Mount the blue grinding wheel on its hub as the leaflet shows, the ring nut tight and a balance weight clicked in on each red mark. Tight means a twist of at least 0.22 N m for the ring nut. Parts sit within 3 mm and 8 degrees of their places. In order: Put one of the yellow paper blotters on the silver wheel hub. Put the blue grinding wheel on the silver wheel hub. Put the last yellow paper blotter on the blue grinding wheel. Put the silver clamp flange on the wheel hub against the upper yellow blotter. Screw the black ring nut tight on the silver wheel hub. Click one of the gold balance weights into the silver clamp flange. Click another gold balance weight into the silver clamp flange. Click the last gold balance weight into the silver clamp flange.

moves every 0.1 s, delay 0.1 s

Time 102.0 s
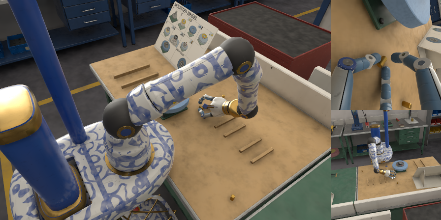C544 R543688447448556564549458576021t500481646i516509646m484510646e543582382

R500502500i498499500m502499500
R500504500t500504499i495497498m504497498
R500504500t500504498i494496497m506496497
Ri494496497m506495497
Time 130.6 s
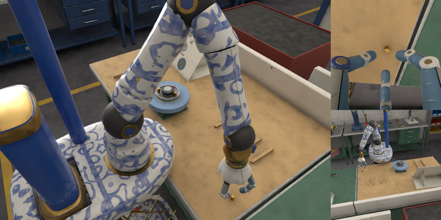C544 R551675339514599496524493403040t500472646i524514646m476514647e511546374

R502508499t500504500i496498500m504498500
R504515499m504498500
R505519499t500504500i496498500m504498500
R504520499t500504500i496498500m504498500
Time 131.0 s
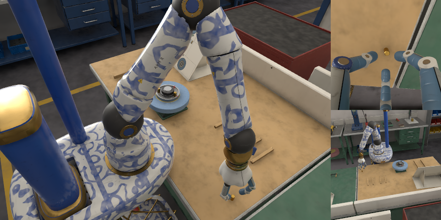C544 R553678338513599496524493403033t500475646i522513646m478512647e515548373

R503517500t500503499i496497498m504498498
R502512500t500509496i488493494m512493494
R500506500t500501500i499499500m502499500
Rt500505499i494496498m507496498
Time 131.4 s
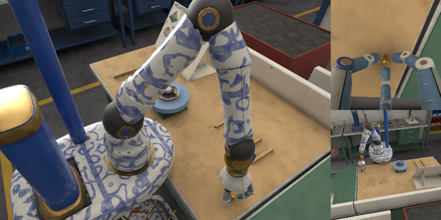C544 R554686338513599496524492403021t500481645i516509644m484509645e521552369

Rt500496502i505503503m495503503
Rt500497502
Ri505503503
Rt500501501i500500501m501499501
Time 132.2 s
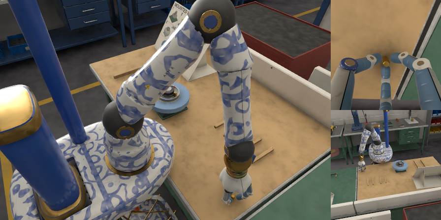C544 R554687338513599496525493403017t500483647i515509647m486508647e522552368

Rt500505500i495497500
Rt500505500i495497500m505497500
Rt500504497i494497496m506496496
Rt500511493i485491490m515491490
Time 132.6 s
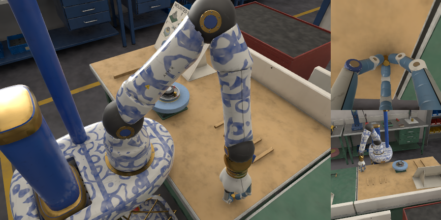C544 R554687338514599496525493403009t500488647i512507648m489506648e522552368

R500501500t500518489i477487483m523487483
Rt500519489i477487483m523487482
Rt500518490m523487483
Ri477488484
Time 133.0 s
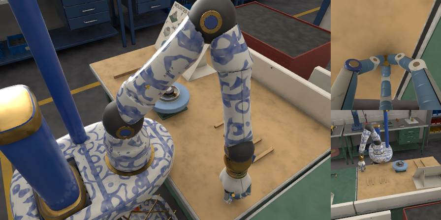C544 R554687338513599496525493403006t500489646i511505646m491506646e522552368

R500498500m522487484
R500491501
R499484505
R496480520500499500500
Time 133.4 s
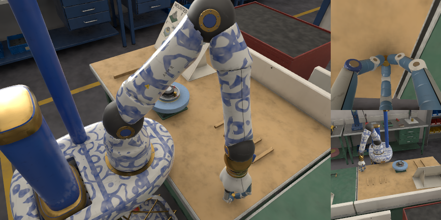C544 R554685338514599496525493403006t500489646i511505646m491506646e521551369

R493479535500497500500
R491480548499494501500
R490482555499492502500
R490483557499489502500
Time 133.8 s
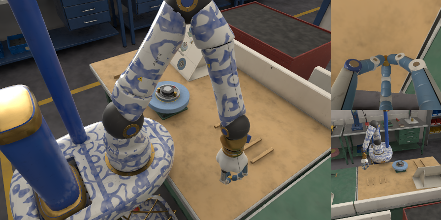C544 R552676353514599496529492405006t500489646i511505646m491506646e508545380

R489483557499485502500
R488483558499482502500e463495519
R487484558500481502500e467496514
R485486558500479502500
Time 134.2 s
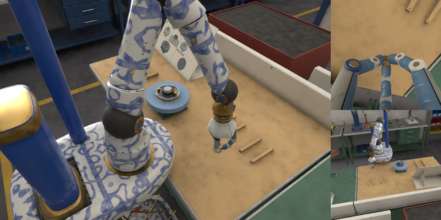C544 R547669378512599497549492414006t500489646i511505646m491506646e491542391

R482487557500478502500
R479488556500478502500i477489484m521486484
R478490556500477502500
R476491556501477502500
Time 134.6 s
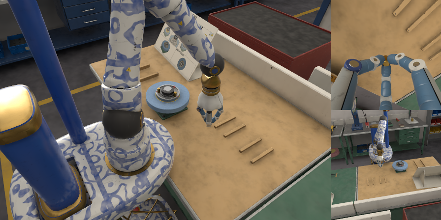C544 R539663404510600500575492434006t500489646i511505646m491506646e479540394

R473493555501478502500
R471494554501480502500
R469496554501482502500
R468497553501485501500
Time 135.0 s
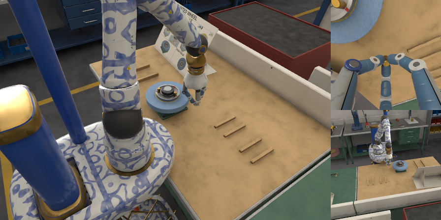C544 R528659429507600502592494462006t500489646i510505646m491506646e473541397

R468497552501488501500e484509517
R469500550501491501500e484512520
R472504545501494501500e488513520
R481509531e493511517
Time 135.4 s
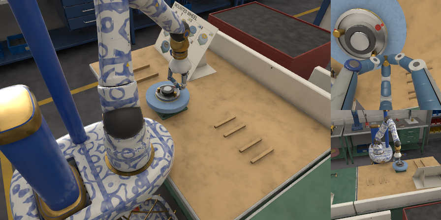C544 R514658452506600503598495480006t500489646i510505646m491506646e465545404

R490512516502499501500e498508512
R497508506
hold
R500500500
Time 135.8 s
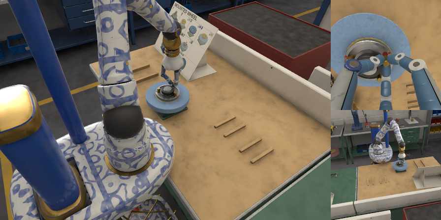C544 R509662461505600504598495483006t500489646i510505646m491506646e463549410

hold
R500500500499500501500
R500502500497500503500
R501505501496500504500
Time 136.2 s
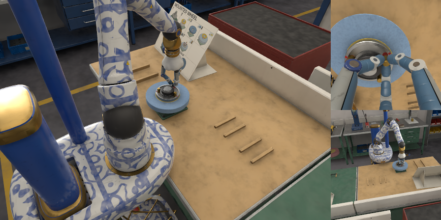C544 R508662461505600504598496483006t500489646i510505646m491506646e464549410

R501506501
R500505500
R499504499
R500504500
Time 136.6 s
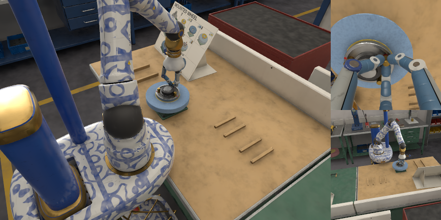C544 R509665461501600501599499483006t500489646i510505646m491506646e465551413

R500505500
R500504500
R500504500
Ri477490485m521485484
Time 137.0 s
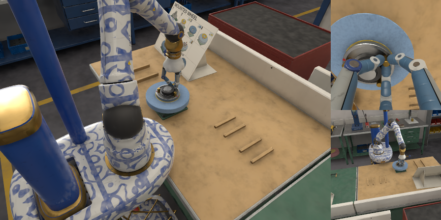C544 R509666461501600501599499483006t500489646i510505646m491506646e465552414

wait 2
R500502500t500513493i483493490m515489489
R500500500t500504498i495498497m505497497
R500497500t500499500i501500500m499500500
R500493500t500498500i501500500m499500500
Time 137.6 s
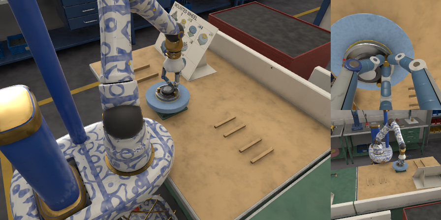C544 R509666461501600501599499483007t500489646i511506646m490506646e465552414

R499482498t500498500i501501500m499500500
R497472494501500500500t500498499i502501499m499501499
R494463485504500499500t500494500i505503500m494503500
R492457476507500497500t500488500i510506500m489506500
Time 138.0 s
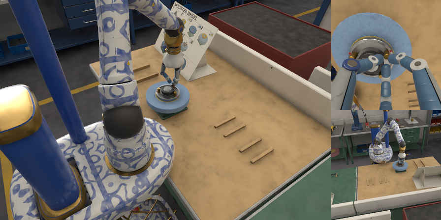C544 R508658460501600502599499483011t500486646i512507646m489507646e465548409

R490455471511500495500t500484501i514509501m485508501
R490458471513500494500t500482501i516510501m484509501
R492470477512500496500t500482500i517510500m483510500
R495482486509500497500t500486500i514508500m486508500
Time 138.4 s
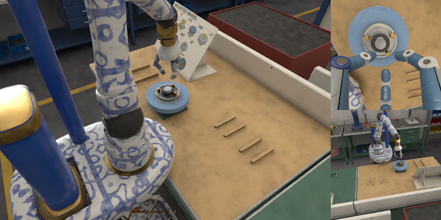C544 R504639449508598518598495483043t500470647i525515646m475514647e470534375

R497491495504500498500t500491500
R499497499
hold
R500500500500500500500
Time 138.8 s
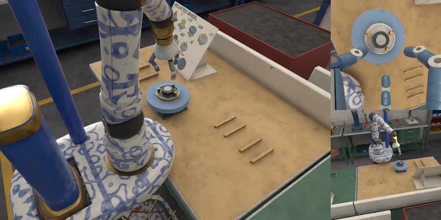C544 R502634445511596526598494482072t500455647i538522646m462522647e479534360

hold
hold
hold
hold
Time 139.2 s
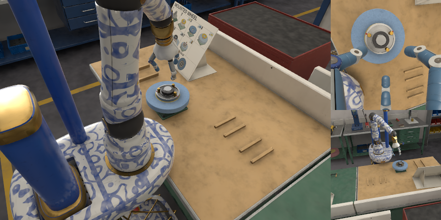C544 R502634445511596526598494482073t500455647i539522646m461522647e479534360

hold
hold
hold
hold
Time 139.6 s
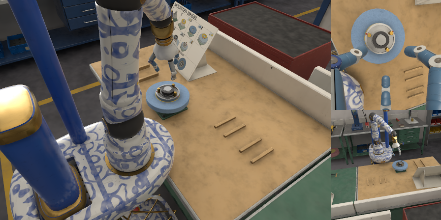C544 R502634445511596526598494482073t500455647i539522646m461522647e479534360

hold
hold
hold
hold
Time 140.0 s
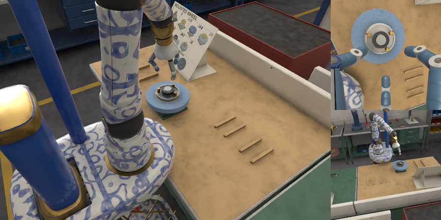C544 R502634445511596526598494482073t500455647i539522646m461522647e479534360

done
